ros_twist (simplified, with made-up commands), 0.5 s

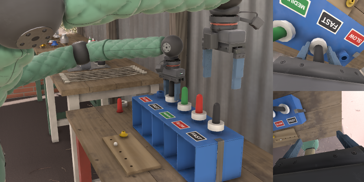R 721 -440 399, 0 0 -100, 0 -100 0, 110. L 849 63 188, 0 0 -100, -24 97 0, 52. Base. Camera 237 -1101 611, 35 89 -29, 93 -37 -2

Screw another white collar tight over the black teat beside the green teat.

right_twist: {linear: {x: 0.000, y: 0.001, z: 0.000}, angular: {x: 0.00, y: 0.00, z: 0.00}}
right_gripper: {position: 0.110}
left_twist: {linear: {x: -0.001, y: 0.000, z: -0.001}, angular: {x: 0.00, y: 0.02, z: -1.82}}
left_gripper: {position: 0.063}
cmd_vel: {linear: {x: 0.000, y: 0.000}, angular: {z: 0.000}}
